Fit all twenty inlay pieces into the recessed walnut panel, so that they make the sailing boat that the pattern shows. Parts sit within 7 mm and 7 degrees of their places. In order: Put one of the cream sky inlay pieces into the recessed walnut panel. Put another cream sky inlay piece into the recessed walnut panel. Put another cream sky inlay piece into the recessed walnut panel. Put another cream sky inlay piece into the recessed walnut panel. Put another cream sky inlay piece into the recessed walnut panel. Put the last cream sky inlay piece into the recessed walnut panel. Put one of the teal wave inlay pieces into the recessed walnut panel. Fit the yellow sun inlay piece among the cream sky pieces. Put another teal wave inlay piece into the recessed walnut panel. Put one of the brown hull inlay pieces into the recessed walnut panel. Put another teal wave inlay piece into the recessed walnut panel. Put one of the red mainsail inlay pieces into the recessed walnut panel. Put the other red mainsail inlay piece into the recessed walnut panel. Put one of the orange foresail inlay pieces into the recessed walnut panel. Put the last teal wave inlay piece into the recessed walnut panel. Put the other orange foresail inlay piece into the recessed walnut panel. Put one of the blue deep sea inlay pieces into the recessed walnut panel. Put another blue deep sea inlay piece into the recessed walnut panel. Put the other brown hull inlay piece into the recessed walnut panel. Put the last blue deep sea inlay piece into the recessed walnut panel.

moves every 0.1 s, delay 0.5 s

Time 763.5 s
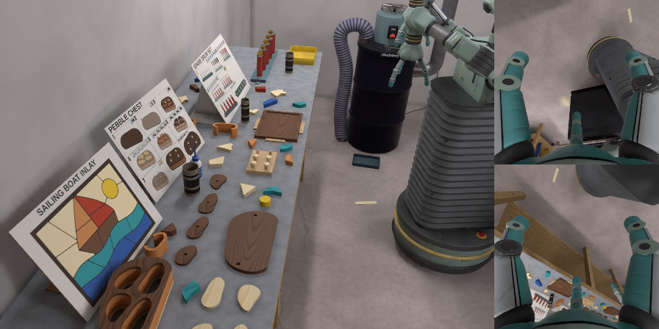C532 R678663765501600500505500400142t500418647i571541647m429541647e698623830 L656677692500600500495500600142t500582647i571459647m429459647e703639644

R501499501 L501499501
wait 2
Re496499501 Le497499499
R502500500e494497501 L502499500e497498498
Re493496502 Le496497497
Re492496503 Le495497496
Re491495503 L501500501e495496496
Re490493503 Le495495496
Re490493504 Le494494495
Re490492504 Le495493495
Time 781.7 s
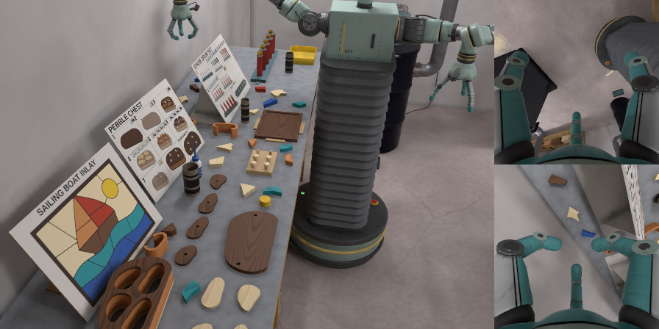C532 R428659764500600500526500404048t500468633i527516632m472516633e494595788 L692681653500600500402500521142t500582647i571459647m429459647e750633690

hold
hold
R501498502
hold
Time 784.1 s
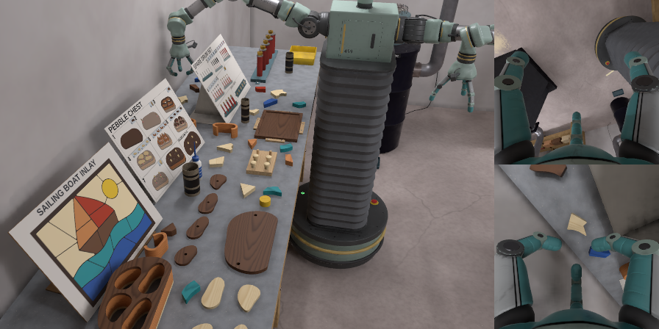C532 R423707766501600500526500403048t500468633i527516632m472516633e482612777 L692681653500600500402500521142t500582647i571459647m429459647e751633690

R502516501
R501507501
hold
hold
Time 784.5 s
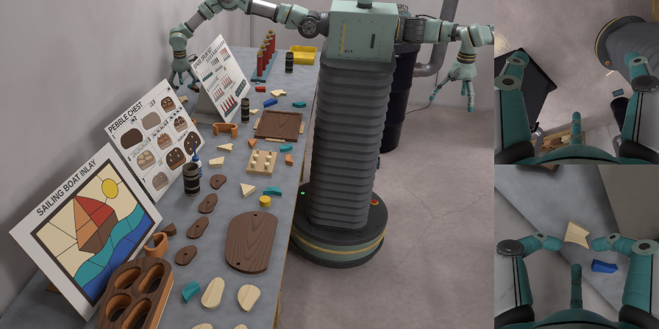C532 R423723766501600500526500403048t500468633i527516632m472516633e479623777 L692681653500600500402500521142t500582647i571459647m429459647e751633690

hold
R501501501
R501504501
R501508501
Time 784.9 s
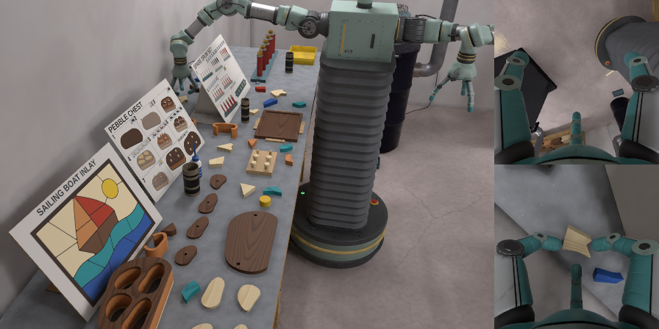C532 R423727766500600500526500403048t500468633i527516632m472516633e479626777 L692681653500600500402500521142t500582647i571459647m429459647e751633690

R501510501
R501511501
R501510501
R501508501
R502506501
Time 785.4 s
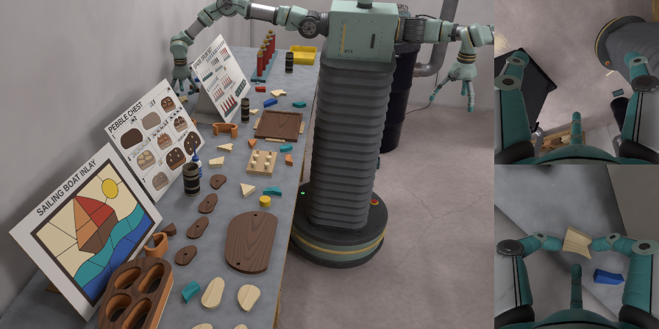C532 R423729766500600500526500403048t500468633i527516632m472516633e478628777 L692681653500600500402500521142t500582647i571459647m429459647e751633690

hold
hold
hold
Rt500504500i497498501m504498500
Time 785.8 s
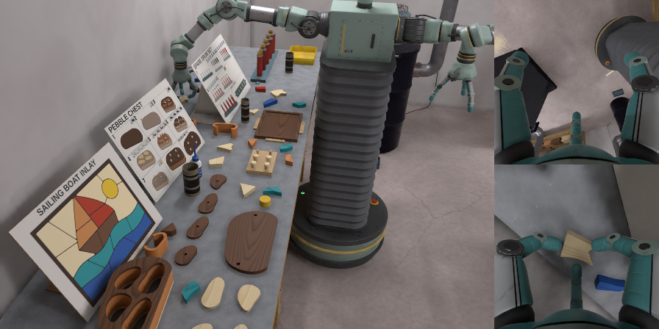C532 R423733766500600500526500403048t500468633i527516632m472516633e478631777 L692681653500600500402500521142t500582647i571459647m429459647e751633690

Rt500505500i496497501
Ri496497500m505498500
Rt500506500i495497500m505498500
Rt500506500i495497500m505497500
Rt500501499i498499499m502499499
R501498500t500501498i496498497m504498497
